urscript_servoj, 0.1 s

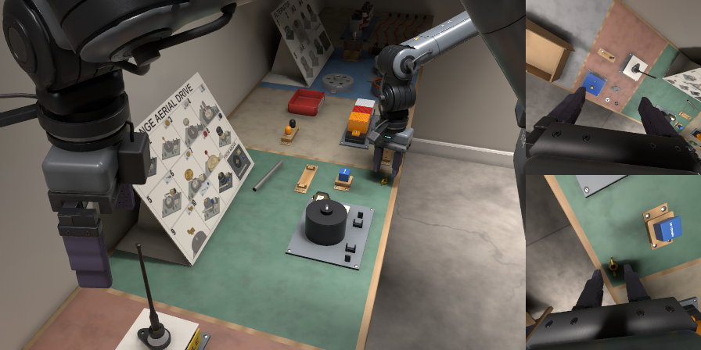R joints 94 84 -119 124 -69 -13 -130, 304 -413 48, 0 0 -100, 98 -22 0, 38. L joints 144 -9 128 85 71 49 43, 525 392 436, 11 -5 -99, 33 -94 8, 94. Torso joints 538. Base. Camera 259 680 750, 28 -78 -57, -95 -33 -1
servoj([1.6460, 1.4719, -2.0839, 2.1646, -1.1982, -0.2342, -2.2712]) # right
rq_move(151) # right
servoj([2.5201, -0.1550, 2.2303, 1.4839, 1.2415, 0.8496, 0.7481]) # left
rq_move(0) # left
set_torso([0.538])
set_base([0.000, 0.000, 0.0000])

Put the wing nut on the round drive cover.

servoj([1.5991, 1.4461, -2.1036, 2.1340, -1.1334, -0.2597, -2.2886]) # right
set_base([0.000, 0.000, 0.0001])
